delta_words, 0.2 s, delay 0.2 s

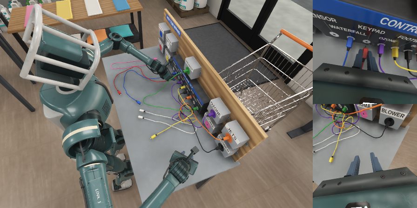R 153 825 278, 32 76 56, 87 0 -50, 32. L 129 914 877, 61 76 22, 34 0 -94, 14. Base. Camera 1824, 0 82 58, 100 -1 0

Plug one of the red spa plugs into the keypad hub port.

R right 0 L right 8 away 3 tipnear 1 ccw 1 tipleft 1 close 14 B500500500
